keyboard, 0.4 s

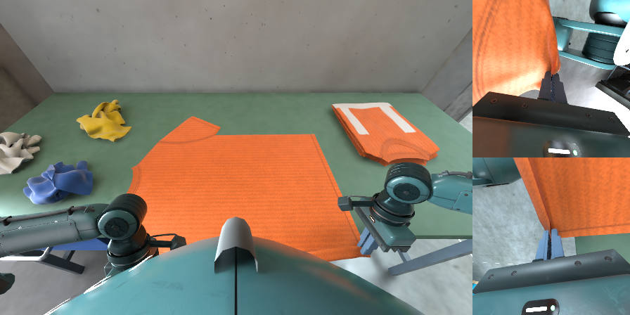R 317 486 139, 0 96 -27, 1 27 96, 4. L -194 481 27, 0 84 -54, 0 -54 -84, 3. Base. Head 0 48. Camera 1312, 0 74 67, 100 0 0

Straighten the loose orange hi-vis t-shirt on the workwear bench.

R> r7 w2 k1 x4 L> r17 w4 x3
